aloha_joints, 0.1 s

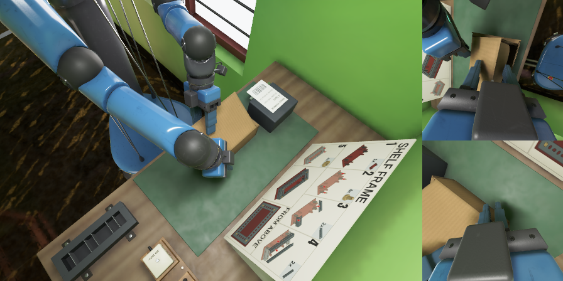R joints -10 33 59 22 -80 -33, 647 -27 74, 13 40 -91, 69 -70 -21, 14. L joints -23 11 104 7 -89 -68, 531 -9 133, 34 -28 -90, -93 0 -36, 50. Torso joints 772. Base. Camera 786 -231 730, -31 31 -90, 69 72 1
[-0.407, 0.187, 1.807, 0.121, -1.552, -1.186, 0.54, -0.182, 0.577, 1.027, 0.388, -1.399, -0.580, 0.15, 0.772, 0.000, 0.000, 0.000]

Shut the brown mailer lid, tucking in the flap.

[-0.416, 0.161, 1.809, 0.105, -1.503, -1.189, 0.53, -0.182, 0.579, 1.023, 0.387, -1.397, -0.581, 0.15, 0.772, 0.000, 0.000, 0.000]
